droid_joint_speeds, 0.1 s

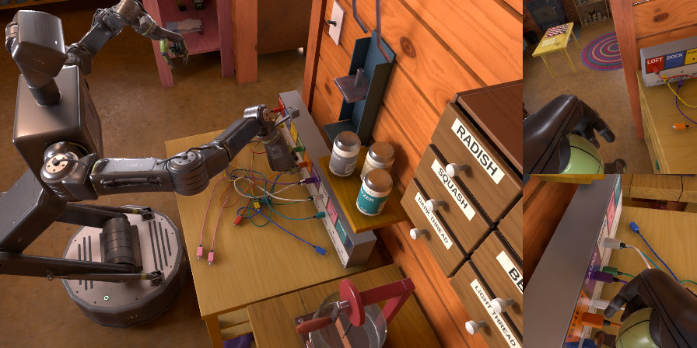R joints 99 24 -106 68 -111 80 -21, 680 -201 111, 56 24 -79, -8 -94 -34, 9, tips 15 30 124, 15 64 125, 6 44 73, -10 41 65, -21 40 59. L joints 74 66 -36 135 79 -96 82, 393 217 252, 8 -37 -93, -97 -24 1, 12, tips 15 -27 124, 15 -66 125, 6 -43 74, -10 -40 66, -21 -40 59. Torso joints 283. Base. Camera 319 -983 1125, 19 59 -78, 96 -29 1

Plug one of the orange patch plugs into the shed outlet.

[0.00, 0.00, 0.00, 0.00, 0.00, 0.00, 0.00, 0.87, 0.000, 0.000, 0.000, 0.000, 0.000, 0.000, 0.000, 0.000, 0.000, 0.000, 0.000, 0.000, -0.003, -0.010, 0.009, 0.00, 0.00, 0.00, 0.00, 0.00, 0.00, 0.00, 0.88, 0.000, 0.000, 0.000, 0.000, 0.000, 0.000, 0.000, 0.000, 0.000, 0.000, 0.000, 0.000, 0.000, 0.000, 0.000, 0.000, 0.000, 0.000, 0.00]
